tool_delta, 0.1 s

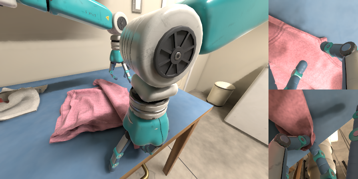R 22 228 113, 0 100 0, 52 0 -86, 0, tips 0 -15 121, 83 0 119, 0 -2 122, -76 0 122. L -69 181 420, -1 100 0, 82 1 58, 34, tips 0 24 123, 96 0 108, 0 -23 123, -95 0 110. Base. Head 3 32. Camera 254, 0 52 85, 100 0 0

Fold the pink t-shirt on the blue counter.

R500500500t500522485i502500498m500469468r500500500 L496502502500500498501t500500500i501500500m500499500r498500498 B500500500 E499500
